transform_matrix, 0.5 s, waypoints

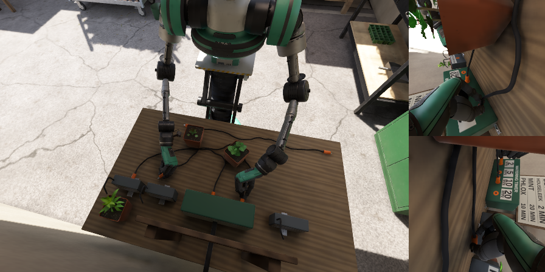R 576 -172 12, 68 -40 -61, 50 86 0, 3, tips 15 34 124, 15 61 126, 6 44 74, -10 40 66, -21 39 59. L 598 193 47, 78 8 -62, -1 99 10, 0, tips 18 -36 125, 26 -52 126, 7 -45 62, -10 -43 56, -22 -42 51. Base. Camera 795 106 837, -48 -15 -86, -24 97 -3
right matrix: -0.528 0.503 0.684 0.576 0.304 0.864 -0.401 -0.172 -0.793 -0.004 -0.609 0.012; gripper: 0.003; thumb: 0.015 0.034 0.124; index: 0.015 0.061 0.126; middle: 0.006 0.044 0.074; ring: -0.010 0.040 0.066; little: -0.021 0.039 0.059
left matrix: -0.624 -0.015 0.781 0.598 0.071 0.995 0.075 0.193 -0.778 0.102 -0.620 0.047; gripper: 0.000; thumb: 0.018 -0.036 0.125; index: 0.026 -0.052 0.126; middle: 0.007 -0.045 0.062; ring: -0.010 -0.043 0.056; little: -0.022 -0.042 0.051
base: 0.000 0.000 0.000

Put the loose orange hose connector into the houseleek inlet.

right matrix: -0.535 0.493 0.687 0.576 0.296 0.870 -0.394 -0.172 -0.791 -0.007 -0.611 0.018; gripper: 0.000; thumb: 0.017 0.056 0.116; index: 0.019 0.038 0.117; middle: 0.006 0.044 0.068; ring: -0.010 0.040 0.060; little: -0.020 0.040 0.055
left matrix: -0.628 -0.010 0.778 0.595 0.074 0.995 0.072 0.192 -0.774 0.103 -0.624 0.045; thumb: 0.017 -0.054 0.119; index: 0.020 -0.036 0.120; middle: 0.007 -0.044 0.063; little: -0.021 -0.042 0.051
